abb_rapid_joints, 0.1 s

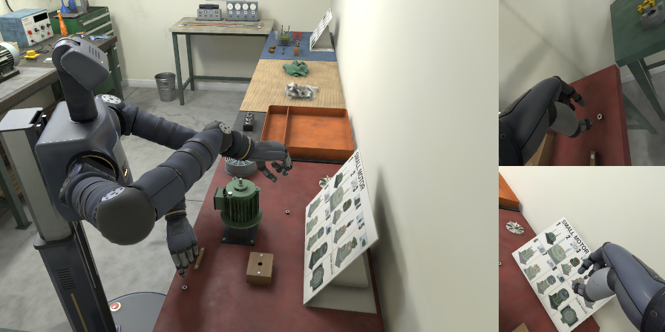R joints 138 60 -122 124 64 -55 63, 542 -220 315, 35 0 -94, 92 18 34, 7, tips 15 31 124, 15 63 125, 6 43 74, -10 40 66, -22 39 60. L joints 67 -8 -93 109 39 -58 34, 259 -266 76, 8 -19 -98, -6 98 -20, 14, tips 15 -27 124, 15 -67 126, 6 -44 74, -10 -40 66, -21 -39 59. Torso joints 692. Base. Camera 299 -1021 873, 17 83 -54, 98 -21 -1
T_ROB_R: MoveAbsJ [138.4,60.3,-122.0,124.4,63.8,-55.3,63.3], vmax, fine, tool0;
T_ROB_R: g_MoveTo 7.4;
T_ROB_R: Set_thumb [15.3,30.6,124.2];
T_ROB_R: Set_index [15.5,62.6,125.1];
T_ROB_R: Set_middle [6.3,43.4,74.5];
T_ROB_R: Set_ring [-9.9,40.1,66.2];
T_ROB_R: Set_little [-21.6,38.7,59.6];
T_ROB_L: MoveAbsJ [66.5,-7.7,-92.6,108.5,39.5,-57.8,34.5], vmax, fine, tool0;
T_ROB_L: g_MoveTo 13.6;
T_ROB_L: Set_thumb [15.1,-26.5,124.3];
T_ROB_L: Set_index [15.4,-66.6,125.5];
T_ROB_L: Set_middle [6.3,-43.6,74.4];
T_ROB_L: Set_ring [-9.8,-40.4,66.0];
T_ROB_L: Set_little [-21.4,-39.3,59.4];
Set_torso [691.7];
Set_base [0.0,0.0,0.0];

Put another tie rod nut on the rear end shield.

T_ROB_R: g_MoveTo 7.3;
T_ROB_R: Set_thumb [15.9,31.1,124.5];
T_ROB_R: Set_index [15.3,63.0,125.1];
T_ROB_R: Set_middle [6.3,43.2,73.8];
T_ROB_R: Set_ring [-9.9,40.0,65.6];
T_ROB_R: Set_little [-21.4,38.7,59.6];
T_ROB_L: MoveAbsJ [66.5,-8.5,-92.7,107.4,40.2,-58.4,34.6], vmax, fine, tool0;
T_ROB_L: g_MoveTo 13.4;
T_ROB_L: Set_thumb [15.2,-27.0,125.0];
T_ROB_L: Set_index [14.8,-66.3,125.7];
T_ROB_L: Set_middle [6.2,-43.6,74.7];
T_ROB_L: Set_ring [-9.9,-40.2,65.6];
T_ROB_L: Set_little [-21.1,-39.3,59.4];
